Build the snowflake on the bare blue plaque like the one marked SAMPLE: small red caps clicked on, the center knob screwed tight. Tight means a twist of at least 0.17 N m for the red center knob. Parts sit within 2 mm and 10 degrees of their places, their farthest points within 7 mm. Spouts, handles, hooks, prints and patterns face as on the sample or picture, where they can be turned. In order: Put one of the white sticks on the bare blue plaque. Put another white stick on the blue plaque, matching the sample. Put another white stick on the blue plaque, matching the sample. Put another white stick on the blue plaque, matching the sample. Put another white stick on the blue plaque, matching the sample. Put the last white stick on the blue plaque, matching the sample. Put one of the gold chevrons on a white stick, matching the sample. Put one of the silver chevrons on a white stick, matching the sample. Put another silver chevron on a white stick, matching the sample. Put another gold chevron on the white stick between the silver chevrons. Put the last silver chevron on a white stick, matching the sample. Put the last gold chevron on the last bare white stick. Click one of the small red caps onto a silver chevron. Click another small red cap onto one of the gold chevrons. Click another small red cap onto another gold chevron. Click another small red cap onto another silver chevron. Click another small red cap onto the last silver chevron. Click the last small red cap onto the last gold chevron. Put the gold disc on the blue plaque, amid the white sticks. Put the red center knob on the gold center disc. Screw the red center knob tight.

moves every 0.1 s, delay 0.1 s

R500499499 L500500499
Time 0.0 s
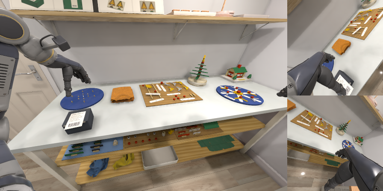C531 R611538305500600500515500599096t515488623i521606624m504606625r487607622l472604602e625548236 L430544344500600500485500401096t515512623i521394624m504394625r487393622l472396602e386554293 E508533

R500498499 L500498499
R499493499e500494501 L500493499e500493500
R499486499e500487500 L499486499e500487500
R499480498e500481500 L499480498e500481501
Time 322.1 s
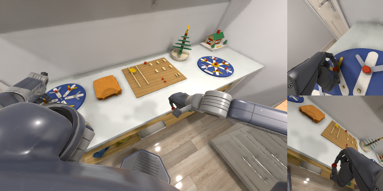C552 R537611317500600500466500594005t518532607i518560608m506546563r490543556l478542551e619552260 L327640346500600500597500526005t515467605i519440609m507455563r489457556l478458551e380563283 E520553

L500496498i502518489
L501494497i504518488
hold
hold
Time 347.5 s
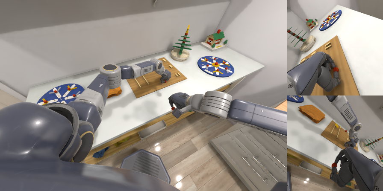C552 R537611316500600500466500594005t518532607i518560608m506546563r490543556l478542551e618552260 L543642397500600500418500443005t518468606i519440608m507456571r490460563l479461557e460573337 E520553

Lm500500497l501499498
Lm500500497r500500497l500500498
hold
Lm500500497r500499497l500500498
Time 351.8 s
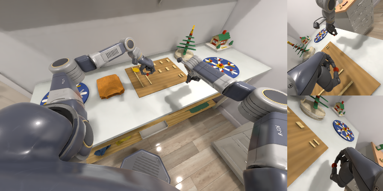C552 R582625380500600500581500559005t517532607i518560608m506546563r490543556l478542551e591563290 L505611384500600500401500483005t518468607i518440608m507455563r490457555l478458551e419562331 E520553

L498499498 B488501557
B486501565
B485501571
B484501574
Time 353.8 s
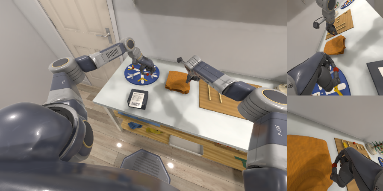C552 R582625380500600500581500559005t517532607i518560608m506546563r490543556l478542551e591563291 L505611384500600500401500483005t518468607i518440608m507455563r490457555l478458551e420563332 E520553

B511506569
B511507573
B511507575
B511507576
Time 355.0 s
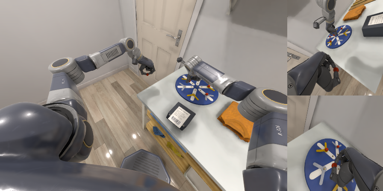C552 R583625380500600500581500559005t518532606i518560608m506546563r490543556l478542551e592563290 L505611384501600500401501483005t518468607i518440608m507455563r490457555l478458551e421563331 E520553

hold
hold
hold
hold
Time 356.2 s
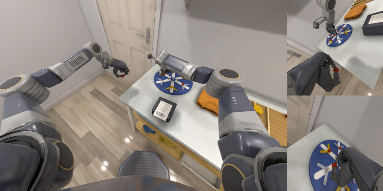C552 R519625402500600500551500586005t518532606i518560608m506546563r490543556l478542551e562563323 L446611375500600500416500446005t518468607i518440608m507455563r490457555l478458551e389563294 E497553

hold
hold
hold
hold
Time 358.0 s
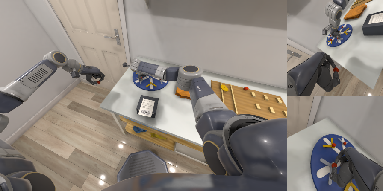C552 R495639403500600500537500593005t518532607i518560608m506546563r490543556l478542551e547571331 L425611366500600500425500434005t517468607i518440608m507455563r490457555l478458551e381563276 E488553

R501501498
hold
hold
hold
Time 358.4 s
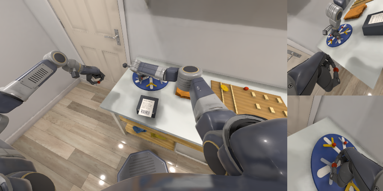C552 R495639402500600500537500593005t518532607i518560608m506546563r490543556l478542551e547571331 L425611366500600500425500434005t517468607i518440608m507455563r490457555l478458551e381563276 E488553

R501500499t500507496i502489494m500499501r500500501l501500501
R501501499t500513492i503484490
R501503499t500515491i503483489l500500501
R501506499t501516491i504482489
R501508499m500500499r500500499
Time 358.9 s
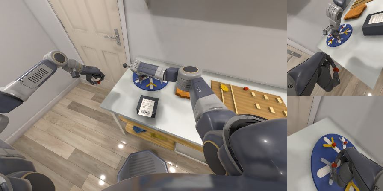C552 R495639403500600500537500593005t517532606i519560608m506545564r490543557l478542552e547572331 L425611366500600500425500434005t517468607i518440608m507455563r490457555l478458551e381563277 E488553

R501509499i503482489l500500499e495502500
R501510499
R501509499
R501505499
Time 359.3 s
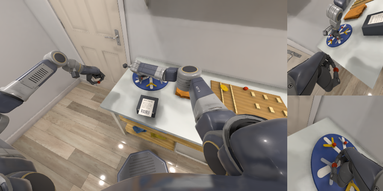C552 R495640404500600501537499593005t517532606i519560608m506545563r490543556l478542551e547571332 L425611366500600500425500434005t517468607i518440608m507455563r490457555l478458551e381563278 E488553

R501501499
R500498499
R500496499
Rt502517490
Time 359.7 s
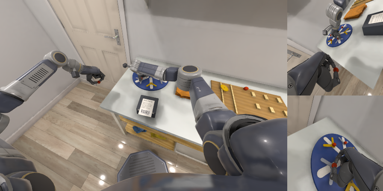C552 R495639403500600500538500593004t517532607i519559609m506545563r490543556l478542551e547570331 L425611366501600500425500434005t517468607i518440608m507455563r490457555l478458551e381563276 E488553

R501497498
hold
hold
R501499499t502513493i502486492
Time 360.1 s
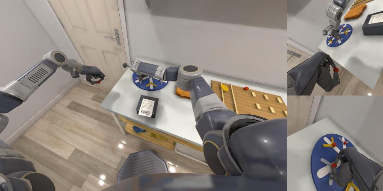C552 R495639402500600500537500593004t517532607i519559609m506545563r490543556l478542551e547570331 L425611365500600500425500434005t517468607i518440608m507455563r490457555l478458551e381562276 E488553

R501500499t500505498i500495498
Rt500499500i500501500
Rt500498500i500502500
R501498499t500496501i500504500
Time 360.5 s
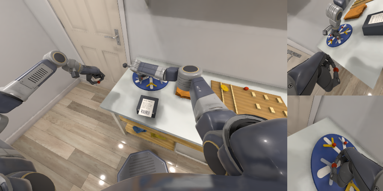C552 R495639403500600500537500593005t517532607i518560609m506545563r490543556l478542551e547571331 L425611366500600500425500434005t517468607i518440608m507455563r490457555l478458551e381563276 E488553

R501496499t500495501i501505500 L502500499
R500491498t500493500i500509499m500499505r500498504l501498504 L507501500500499500500
R501488498t500496500i499507499m500498507r500499504l500499503 L513502502500498500500
R507485498500499500500t500498498m500499508r500498507l501498505 L524505506500497500500
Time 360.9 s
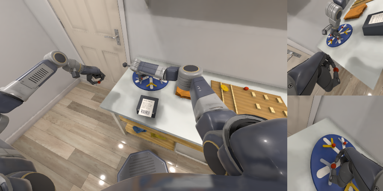C552 R495637402500600500537500593016t517525608i519568608m506544566r490542558l478540553e548569331 L427612366501600500426500433005t517468607i518440608m507455563r490457555l478458551e382563277 E488553

R514483497500498500500m500500506l500500503 L535508510500495500500e513497519
R525483495500496500500t500500499i499500500m500501504r500500503l500500503e529489499 L546510512500493501500
R536484492500494500500r500500502l500500502e539489497 L551510514501492501500
R545485491500493500500m500500501r500500502e547491492 L553510514501492500500
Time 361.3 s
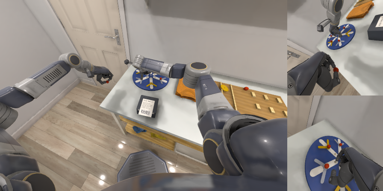C552 R502630401500600500533500594018t517524606i517570608m506543573r490541564l478540557e561565330 L443616371500600499432500427005t517468607i518440608m507455563r490457555l478458551e389561286 E488553

R549487490500493500500m500500501l501500501e551493486 L552509514500493500500
R549488490500493500500r500500501l501500501e548494483 L551509514500493500500
R548491490499492500500r500500501e546496479 L551509514501492500500
R548492490499492500500l500499501e542496477 L551509514501492500500
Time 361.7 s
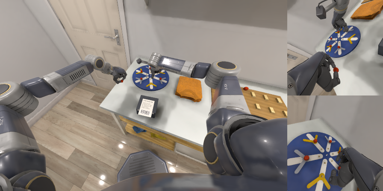C552 R523625397500600501523499597018t517524606i517570608m506543574r490540565l479540558e583562323 L465620377500600499440499420005t517468607i518440608m507455563r490457555l478458551e402559298 E488553

R548491490500493500500e540496474 L551509514501492500500
R548491490500493500500e537496472 L551510514501492500500
R548491491500492500500e533498471 L550510513500492500500
R547491491500492500500e530498470 L549512513500492500500
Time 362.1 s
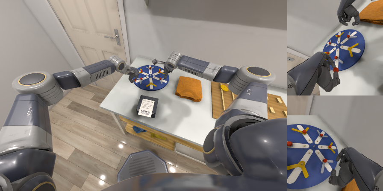C552 R544622393500600500512500599018t517524606i517570608m506543574r490540566l478539559e600560310 L487625384500600500450500413005t517468607i518440608m507455563r490457555l478458551e422559308 E488553

R546492490500493500500e527498469 L547515513501492500500
R546492490500493500500e524498469 L542518511501493500500
R547491490500492500500e520499471 L534517510501495500500
R547491490500492500500e517501472 L523514506501496500500
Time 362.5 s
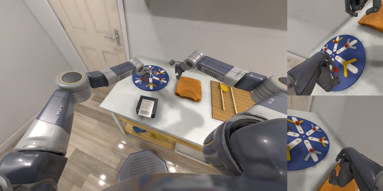C552 R564618389500600500500500600018t517524606i517570608m506543574r490540566l478539559e610559296 L507632390500600499460499408005t517468607i518440608m507455563r490457555l478458551e445564311 E488553

R547490490500492500500e514503474 L513508503
R548491489500492500500e512503475 L505504500
R548490490500492500500 L500501499
R545490491500493500500
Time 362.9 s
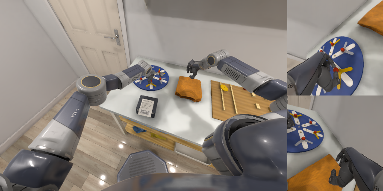C552 R585614385500600500488500599018t517524606i517570608m506543574r490540566l478539559e616560284 L513635392500600500462500407005t517468607i518440608m507455563r490457555l478458551e451566310 E488553

R539492491500494499500
R527494493500495499500
R516496496
R507498498500499500500
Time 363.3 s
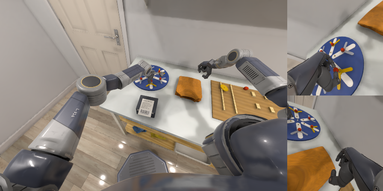C552 R600611383500600500480500598018t517524606i517570608m506543574r490540566l478539559e617563280 L512635392500600500462500407005t517468607i518440608m507455563r490457555l478458551e451566310 E488553

hold
hold
R499498498
hold
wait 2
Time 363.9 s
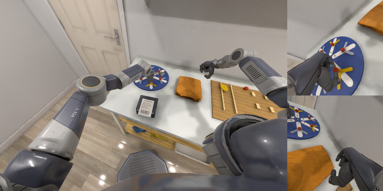C552 R602611382500600500480500598018t517524606i517570608m506543574r490540566l478539559e617563279 L512635392500600500462500407005t517468607i518440608m507455563r490457555l478458551e451566310 E488553

R498498499 L498498497
hold
hold
hold
hold
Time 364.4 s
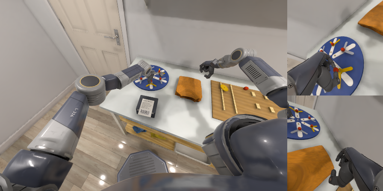C552 R601611382500600500480500598018t517524606i517570608m506543574r490540566l478539559e617563279 L512635391500600500462500407005t517468607i518440608m507455563r490457555l478458551e450566310 E488553

L499500498
hold
L500502498
L500503498
L500504498
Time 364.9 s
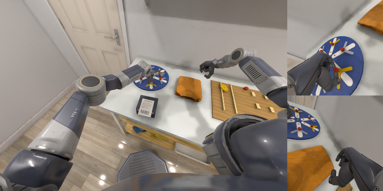C552 R601611382500600500480500598018t517524606i517570608m506543574r490540566l478539559e617563279 L512636391500600500462500407005t517468607i518440608m507455563r490457555l478458551e450566310 E488553

L499504498
L499505498
L499504498
L499503498
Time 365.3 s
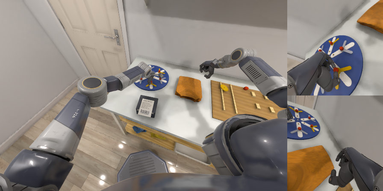C552 R601611382500600500480500598018t517524606i517570608m506543574r490540566l478539559e617563279 L512638391500600500462500407005t517468607i518440608m507455563r490457555l478458551e451568310 E488553

L499501498
hold
hold
L499500498t501491495i502510495m500500501r500501501l501501501
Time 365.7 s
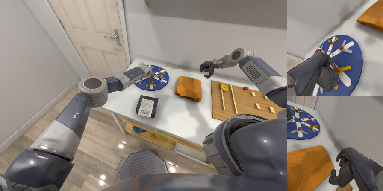C552 R601611382500600500480500598018t517524606i517570608m506543574r490540566l478539559e617563279 L512639391500600500462500407005t517468607i518440608m507455563r490457555l478458551e451568310 E488553

L500501498t502486492i503515491
L500503498t502484491i503516490
L500506497t502483490i503518489
L500508497m500500499r500499499l500499499
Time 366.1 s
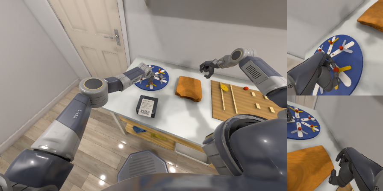C552 R601611383500600500480500598018t517524606i517570608m506543574r490540566l478539559e617563280 L513639392500600501463501407005t517468606i519440608m507455564r490458557l478459552e452569310 E488553

L500510497499500500500t502483491i502518490
L500510497
L500509497
L500505497
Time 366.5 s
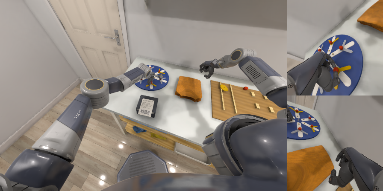C552 R602611383500600500480499598018t517524606i517570608m506543574r490540566l478539559e617563281 L513640393500600501463501407005t517468606i519440608m507455563r490457556l478458551e453570310 E488553

L500501497
L500499497
L500497497
hold
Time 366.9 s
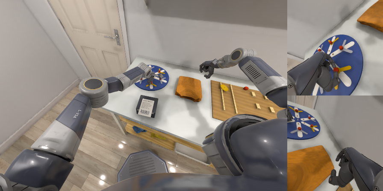C552 R601611382500600500480500598018t517524606i517570608m506543574r490540566l478539559e617563279 L513639391500600500463500407005t517468607i519441609m507455563r490457556l478458551e452569309 E488553

L499497497
hold
hold
R504501498500501500500e500498500 L499499498t502486492i502513491
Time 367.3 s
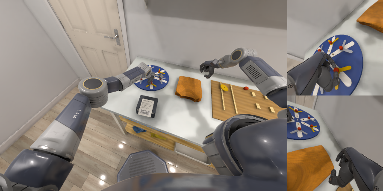C552 R601611382500600500480500598018t517524606i517570608m506543574r490540566l478539559e617563279 L512639391500600500462500407005t517468608i519441609m507455563r490457556l478458551e451569309 E488553

R512504497500503501500 L499500498t500495498i500505498
R524508496501507503500 Lt500501500i500499500
R534512496501511504500 Lt500502500i500498500
R543514495501513505500e500511494 L499499498t500504501i500496500
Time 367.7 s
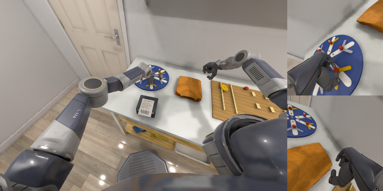C552 R611614382496600501490498599018t517524606i517570608m506543574r490540566l478539559e618565277 L513639391500600500462500407006t517469608i519440609m507455563r490457556l478458551e451569310 E488553

R547516495501515505500e499511496 L499496499t500505500i500495500
R549517494501515505500e498513499 L499491499t500507499i499491499m500501505r500502504l500502503
R549517494501515505500e497513503 L498487498t500504499i498493499m500501506r500501503l500501503
R550516494500515506500e495509508 L493484496t500502499m500500506r500502507l501502506
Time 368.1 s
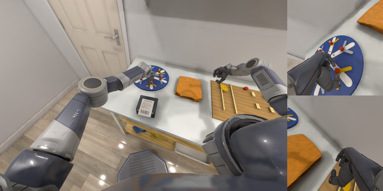C552 R632622380488599504512497599018t517524606i517570608m506543574r490540566l478539559e617570276 L512636391500600500463500407017t517476607i518431608m507456567r490458559l478459553e450567310 E488553

R548515495500515506500e494507515 L487482494500502500500m500500506r500500504l501501504
R544515495500514505500e493505520 L476482491500504500500m500500505r500500504l500500503
R538513496500512504500 L467482488500506500500r500500502l500500502
R527508496500508502500 L459483486500508500500m499500502r500500502
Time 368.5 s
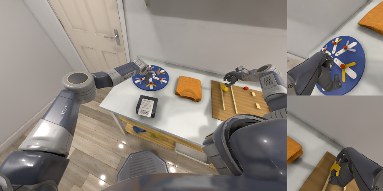C552 R652629378480598507533500595018t517524606i517570608m506543574r490540566l478539559e614572283 L503629388500600500458500409018t517476606i517430608m507456573r490459564l478460557e436562310 E488553

R515504497500505501500 L455485485500509499500e451491492
R507501498 L454486484500509499500m500500501r500501501l501500501e452494488
R502499498500501500500 L454487484499508500500r500501501e457499485
L455487484499508500500r500501501e460500483
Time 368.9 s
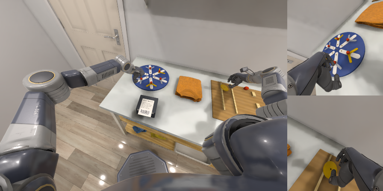C552 R657631377479597507537501593018t517524606i517570608m506543574r490540566l478539559e613572287 L484623382500600500446500416018t517476606i517430608m506456574r490460565l479460559e414559305 E488553

L455486485500509500500l500501501e463498481
L454488484499509500500
L454487485499508500500
L454489484499508500500
